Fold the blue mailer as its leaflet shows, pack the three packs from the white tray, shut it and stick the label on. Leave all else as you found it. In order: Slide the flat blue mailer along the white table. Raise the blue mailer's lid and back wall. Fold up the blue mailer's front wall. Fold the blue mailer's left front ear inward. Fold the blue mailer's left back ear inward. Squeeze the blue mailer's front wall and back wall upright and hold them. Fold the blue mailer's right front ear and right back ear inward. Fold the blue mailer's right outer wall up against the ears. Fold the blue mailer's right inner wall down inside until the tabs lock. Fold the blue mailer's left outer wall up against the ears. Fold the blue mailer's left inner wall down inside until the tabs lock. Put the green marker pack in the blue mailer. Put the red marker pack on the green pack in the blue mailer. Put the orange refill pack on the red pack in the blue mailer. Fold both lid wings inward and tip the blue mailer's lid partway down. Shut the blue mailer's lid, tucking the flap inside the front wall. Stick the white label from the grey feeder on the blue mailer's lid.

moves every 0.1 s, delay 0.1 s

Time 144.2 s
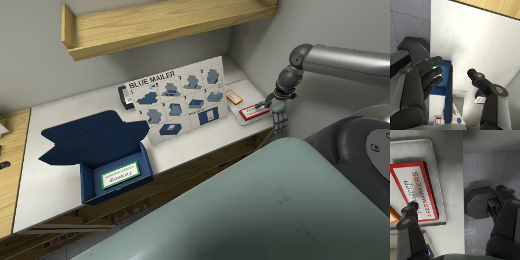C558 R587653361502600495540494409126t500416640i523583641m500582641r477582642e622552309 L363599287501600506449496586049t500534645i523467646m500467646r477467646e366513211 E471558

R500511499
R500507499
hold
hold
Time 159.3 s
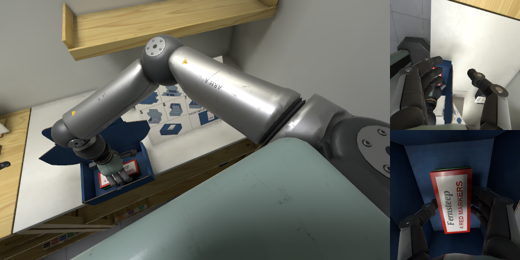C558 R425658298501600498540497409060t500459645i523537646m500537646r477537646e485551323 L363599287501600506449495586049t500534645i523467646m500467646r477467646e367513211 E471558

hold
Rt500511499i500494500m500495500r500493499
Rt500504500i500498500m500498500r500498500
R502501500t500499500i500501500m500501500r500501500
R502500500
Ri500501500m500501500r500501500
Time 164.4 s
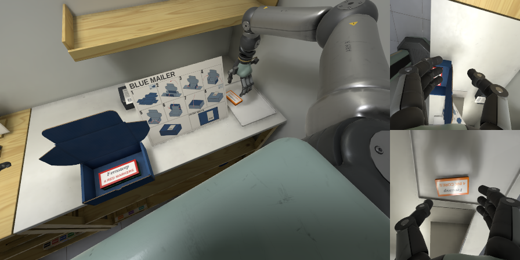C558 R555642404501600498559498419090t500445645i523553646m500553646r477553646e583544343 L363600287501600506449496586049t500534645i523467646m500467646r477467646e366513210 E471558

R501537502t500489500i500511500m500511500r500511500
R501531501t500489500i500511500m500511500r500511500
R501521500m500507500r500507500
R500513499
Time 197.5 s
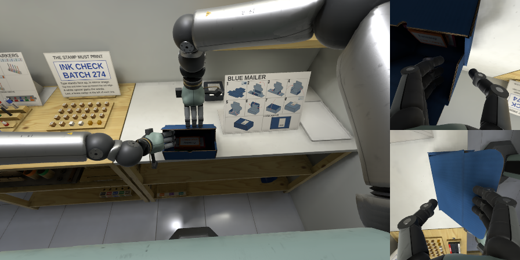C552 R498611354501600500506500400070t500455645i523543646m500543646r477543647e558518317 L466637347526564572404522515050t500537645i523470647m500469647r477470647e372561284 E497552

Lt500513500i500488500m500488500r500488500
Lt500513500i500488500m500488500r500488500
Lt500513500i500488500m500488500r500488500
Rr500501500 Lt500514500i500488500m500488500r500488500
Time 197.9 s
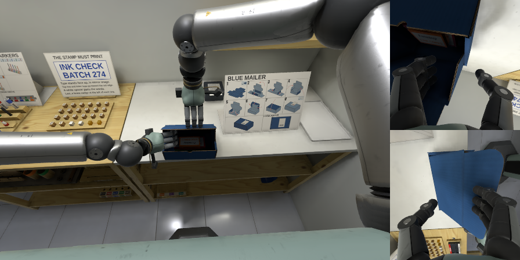C552 R498611354501600500506500400070t500455645i523543646m500543646r477543647e558518317 L466637347526564572404522515082t500553645i523453647m500454647r477453647e372561284 E497552

Lt500513500i500490500m500489500r500490500
Lt500508500
Lt500502500
Lt500498500
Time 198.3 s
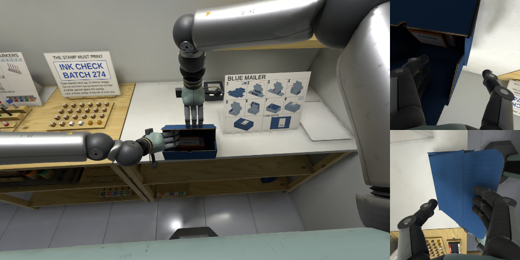C552 R498611354501600500506500400070t500455645i523543646m500543646r477543647e558518317 L466637347526564572404522515107t500566645i523442647m500441647r477442647e372561284 E497552

Lt500497500
Lt500497500
Lt500497500
hold
L501499498
L501496495500501500500
L498486483500506498500
Rr500501500 L492478474499511495500
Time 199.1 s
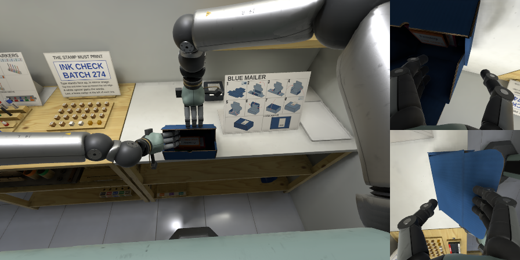C552 R498611354501600500506500400070t500455645i523543646m500543646r477543647e558518317 L466637346527564572404522516105t500563646i523440647m500439647r477440647e372561284 E497552

L480479476495512493500
L471484483491511490500
L472492495486507487500t500500499
L477497505482503485500
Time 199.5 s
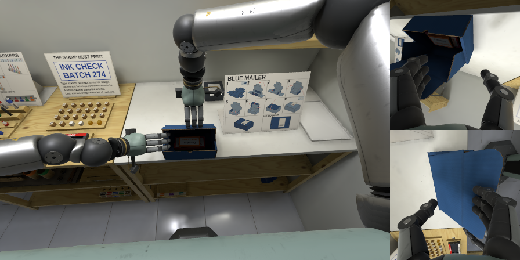C552 R498611354501600500506500400070t500455645i523543646m500543646r477543647e558518317 L459629336545565561411534529105t500562646i523440647m500439647r477440647e360556263 E497552

L487500510479499484500
L494501510478497483500e502496507
L498501510479496483500e504497514
L498501510479495483500
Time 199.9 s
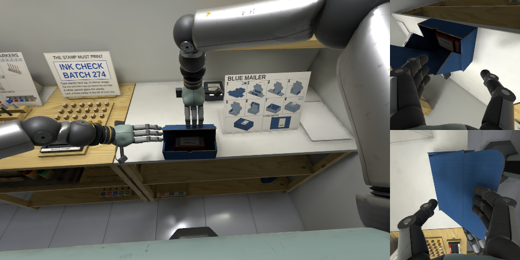C552 R498611354501600499506499400070t500455645i523543646m500543646r477543647e558518317 L452629340563567539425565511105t500562645i523440647m500439647r477440647e358553258 E497552

L499502510479495483500
L499502511479495484500
L500503510479496484500
L501502510480496483500
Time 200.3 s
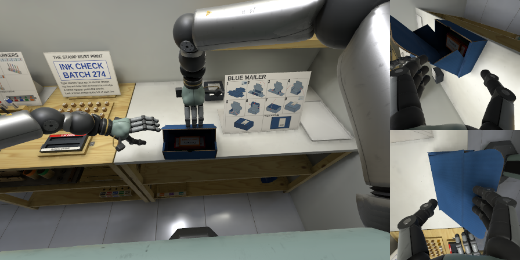C552 R498611354501600500506500400070t500455645i523543646m500543646r477543647e559517317 L451629344577559524444581482105t500562645i523440647m500439647r477440647e360554265 E497552

L502503509479495483500
L506503507481495485500
L519504506488497490500
L530505506494499495500
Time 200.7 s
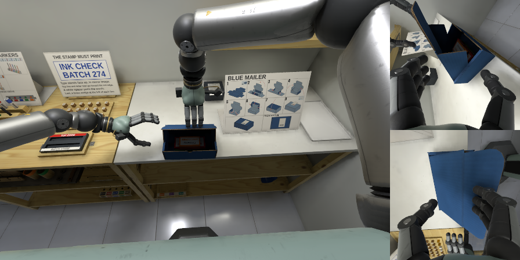C552 R498611354501600500506500400070t500455645i523543646m500543646r477543647e559517317 L453631348588545514465582455105t500562645i523440647m500439647r477440647e364560270 E497552

L531504503e512506518
L526502501e509504512
L523500500e508504511
Rr500500501 L521502498e508503511
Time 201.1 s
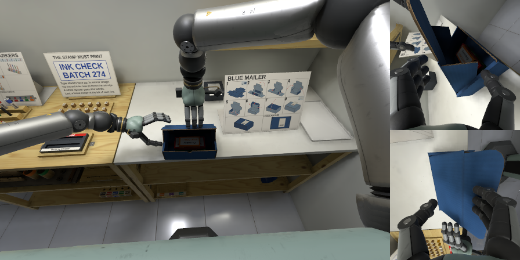C552 R498611354501600500506500400070t500455645i523543646m500543646r477543647e558518317 L465633350589543513468581452105t500562645i523440647m500439647r477440647e368564277 E497552

Rr500500501 L513504499
Rr500501500 L505506500
Rr500500499 L501508499
L500509499
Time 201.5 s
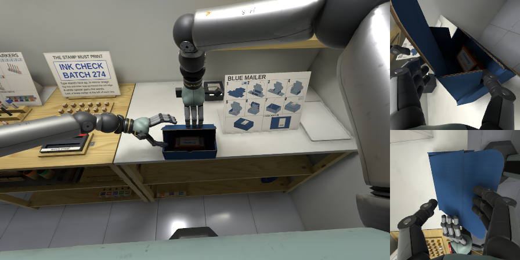C552 R498611354501600500506500400070t500455645i523543646m500543646r477543647e558518317 L470635350589543513468582452103t500561645i523440647m500439647r477440647e370565280 E497552

hold
Rr500501500 Lt500506500
L500505499t500508499
Lt500510499
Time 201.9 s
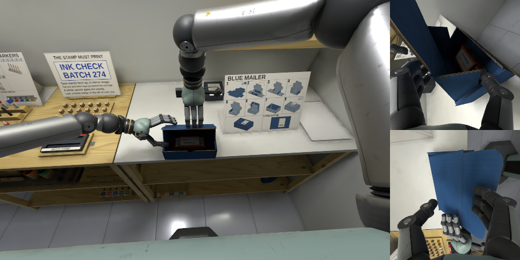C552 R498611354501600500506500400070t500455645i523543646m500543646r477542646e558518318 L470636350589543513467581452099t500556646i523440647m500439647r477440647e371565281 E497552

R500501498 Lt500511498
R498506492500501501500 Lt500512498
R497511487501502501500 Lt500512497
R498514485 Lt500513497
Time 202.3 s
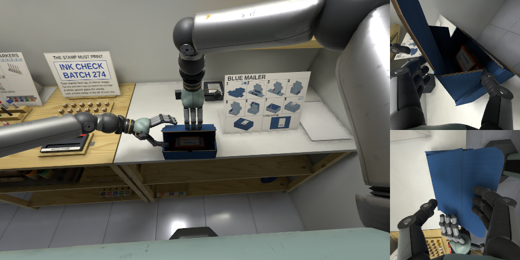C552 R497613352500600500505500400070t500455645i523543646m500542646r477542646e559518318 L470636350589544513467581452100t500557646i523440647m500439647r477440647e371565281 E497552

R500517484500501500500r500502501 Lt500514497
R500520486 Lt500514496
R500522491m500503501r500504501 Lt500514496
R501524495i500502501r500505501 Lt500515496
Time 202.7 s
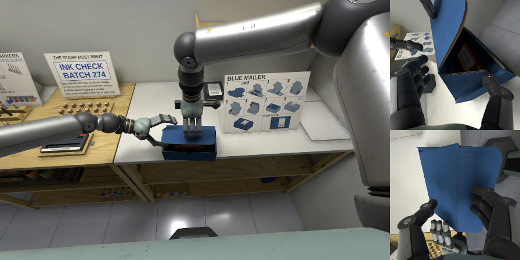C552 R497620347500600500503500400069t500455645i523542646m500541646r477540646e560522319 L470636351589543513467581452102t500559646i523440647m500439647r477440647e370565281 E497552

R501525499r500505501 Lt500515496
R501523504r500501500
R500521508m500499500r500499500 Lt500516495
R500519512r500498499
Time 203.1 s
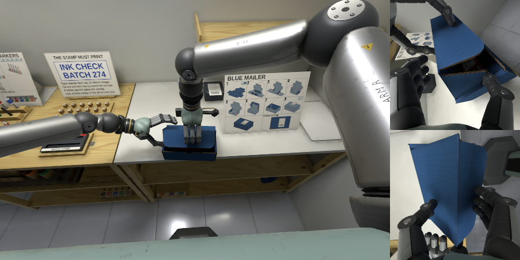C552 R497629348500600499503499400072t500455645i523545647m500544647r477544647e559527321 L470636351589543513468582452102t500559646i523440647m500439647r477440647e371565282 E497552

R501516515 Lt500517495
R501509510t500502500i500499500m500499500r500500499 Lt500517495
Rt500506500i500497500m500497500r500499500
Ri500496500
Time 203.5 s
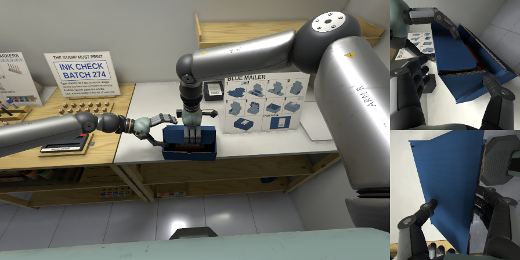C552 R497634352500600499503499400072t500455645i523546647m500545647r477544646e557532322 L470635351589543513468582452103t500560645i523440647m500439647r477440647e371565281 E497552

Rt500506500i500495500m500495500r500497501 Lt500517495
Rr500497500
Ri500496500m500497500 Lt500518495
Lt500518494
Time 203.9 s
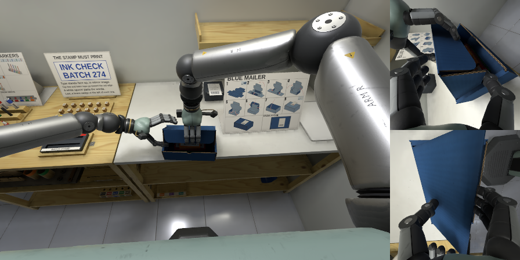C552 R497634352500600500503500400068t500457645i523545647m500543647r477542647e557532322 L470635351589543513468582452104t500561645i523440647m500439647r477440647e371565281 E497552

Rt500504500r500499500 Lt500518494
Rt500502500i500498500m500499500r500499500 L497507497t500510498i500501500m500501500r500501500
Rt500501500i500499500r500499500 L497503493500503500500t500503500i500505500m500504500r500505500
Rt500499500i500501500m500501500r500501500 L497499489500505500500t500501500i500508500m500507500r500508500
L494495490500504500500i500510500m500510500r500510500
